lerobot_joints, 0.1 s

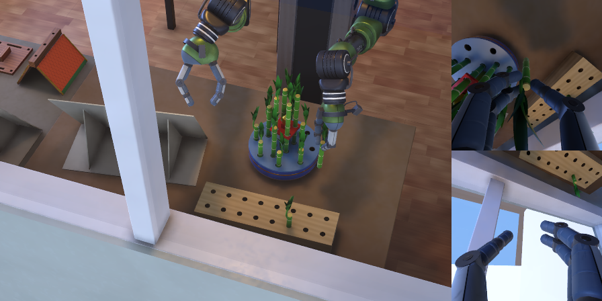R joints -20 20 115 -36 -85 -102, 658 -70 427, 59 28 -75, -52 85 -9, 41, tips 0 -29 146, 12 28 147, -12 28 147. L joints -6 -8 117 -21 -74 -138, 478 206 194, 8 -10 -99, 83 56 1, 9, tips 0 13 146, 12 -15 147, -12 -9 147. Torso joints 732. Base. Camera 1700 464 1602, -59 -27 -76, -39 92 -2
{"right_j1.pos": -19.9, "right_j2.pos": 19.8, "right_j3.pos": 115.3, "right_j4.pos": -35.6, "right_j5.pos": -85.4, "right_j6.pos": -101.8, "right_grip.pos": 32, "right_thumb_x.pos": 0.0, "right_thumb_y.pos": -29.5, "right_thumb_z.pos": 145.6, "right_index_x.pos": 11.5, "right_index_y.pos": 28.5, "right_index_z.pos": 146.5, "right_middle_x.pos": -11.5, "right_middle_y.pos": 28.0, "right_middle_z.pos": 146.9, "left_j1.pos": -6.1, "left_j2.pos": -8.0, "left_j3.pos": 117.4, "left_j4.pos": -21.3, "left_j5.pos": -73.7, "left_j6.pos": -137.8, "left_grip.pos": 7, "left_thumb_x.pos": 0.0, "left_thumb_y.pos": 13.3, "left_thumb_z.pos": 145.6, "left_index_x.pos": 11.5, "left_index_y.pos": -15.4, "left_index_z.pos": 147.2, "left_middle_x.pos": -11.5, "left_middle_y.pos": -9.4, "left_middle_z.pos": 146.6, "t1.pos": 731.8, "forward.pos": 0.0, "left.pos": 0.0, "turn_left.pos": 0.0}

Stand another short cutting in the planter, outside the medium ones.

{"right_j1.pos": -19.9, "right_j2.pos": 19.8, "right_j3.pos": 115.2, "right_j4.pos": -35.6, "right_j5.pos": -85.4, "right_j6.pos": -101.8, "right_grip.pos": 33, "right_thumb_x.pos": 0.0, "right_thumb_y.pos": -30.0, "right_thumb_z.pos": 145.5, "right_index_x.pos": 11.5, "right_index_y.pos": 29.0, "right_index_z.pos": 146.5, "right_middle_x.pos": -11.5, "right_middle_y.pos": 28.1, "right_middle_z.pos": 146.9, "left_j1.pos": -9.8, "left_j2.pos": -15.7, "left_j3.pos": 123.1, "left_j4.pos": -23.4, "left_j5.pos": -73.0, "left_j6.pos": -134.0, "left_grip.pos": 0, "left_thumb_x.pos": 0.0, "left_thumb_y.pos": 10.8, "left_thumb_z.pos": 144.9, "left_index_x.pos": 11.5, "left_index_y.pos": -12.0, "left_index_z.pos": 146.2, "left_middle_x.pos": -11.5, "left_middle_y.pos": -8.7, "left_middle_z.pos": 146.2, "t1.pos": 731.8, "forward.pos": 0.1, "left.pos": 0.0, "turn_left.pos": 0.0}
